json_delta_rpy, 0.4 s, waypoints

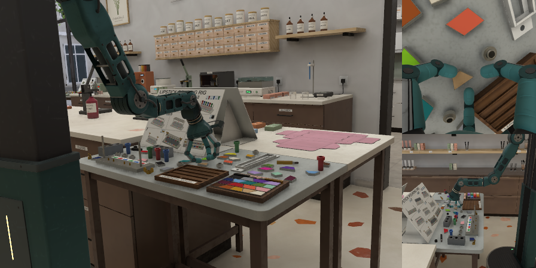R 542 -107 20, -8 -30 -95, -96 -24 16, 41, tips 0 -29 136, 25 14 136, -25 14 136. Base. Camera -617 -717 362, 86 47 -18, 47 -88 -5

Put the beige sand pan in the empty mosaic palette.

{"arm": {"position": {"x": -0.6, "y": 3.0, "z": -13.6}, "rotation": {"roll": -0.1, "pitch": -0.3, "yaw": 0.1}, "thumb": {"thumb_x": 0.0, "thumb_y": -0.1, "thumb_z": 0.0}, "index": {"index_x": 0.3, "index_y": 0.0, "index_z": 0.1}, "middle": {"middle_x": -0.3, "middle_y": 0.0, "middle_z": 0.1}}}
